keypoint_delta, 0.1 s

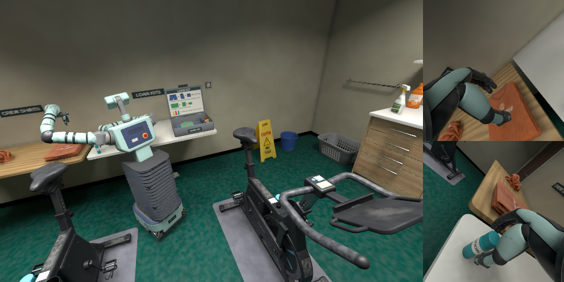R -1182 742 1502, -12 99 -1, -99 -12 -5, 56, tips 13 5 105, 18 73 105, 4 74 105. L -1326 470 1468, -7 98 16, 43 18 -88, 50, tips 13 -8 104, 18 -71 105, 3 -70 105. Base. Camera 822, -4 46 89, 100 8 0

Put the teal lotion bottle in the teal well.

R500500500496499500505501501t500504500i500497500m500497500 L500500500498499504502501496t500500500i500500500m500500500 B500500500
